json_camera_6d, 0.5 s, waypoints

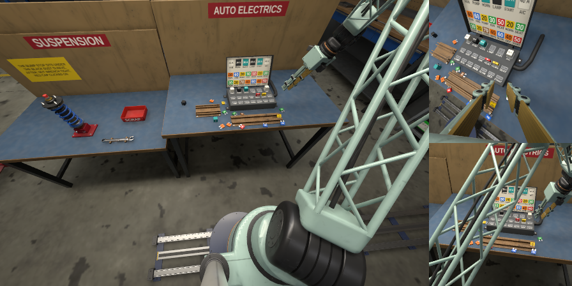R 473 -365 917, -33 36 87, 88 -21 42, 38. Base. Camera 1585, 0 -57 -82
{"arm": {"position": [0.473, -0.365, 0.917], "rotation": [-0.339, -0.908, 0.246, 0.881, -0.214, 0.423], "gripper": 0.038}, "base": [0.000, 0.000, 0.000]}

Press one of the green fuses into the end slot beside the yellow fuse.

{"arm": {"position": [0.501, -0.287, 1.020], "rotation": [-0.387, -0.779, 0.493, 0.922, -0.320, 0.218], "gripper": 0.038}, "base": [0.000, 0.000, 0.000]}
